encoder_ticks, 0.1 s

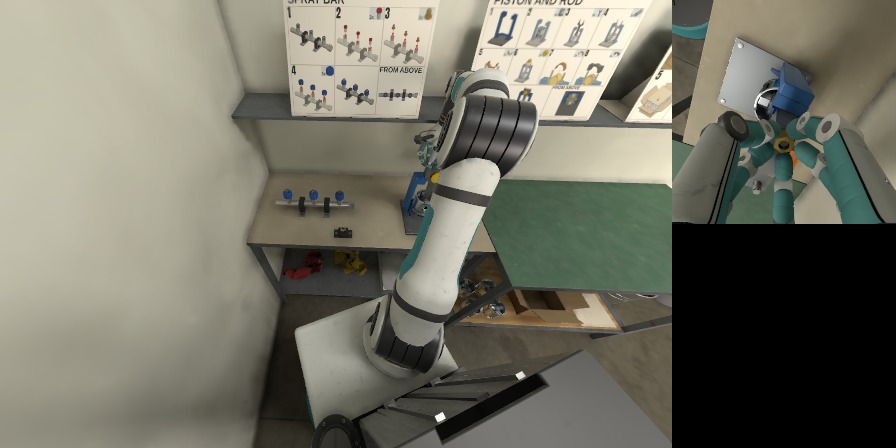R joints 40 28 79 0 73 11, 520 -383 264, 0 0 -100, 63 -78 0, 21, tips 0 -19 146, 18 -6 147, 11 15 146, -11 14 146, -17 -5 146. Torso joints 613. Base. Camera 12 160 772, 57 -20 -80, -33 -94 0
2502,2363,2947,2050,2880,2171,21,0,-19,146,18,-6,147,11,15,146,-11,14,146,-17,-5,146,613,0,0,2048

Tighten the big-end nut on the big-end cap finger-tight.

2503,2364,2945,2051,2882,1875,25,0,-20,146,19,-8,147,12,17,146,-12,16,146,-19,-6,146,613,0,0,2048
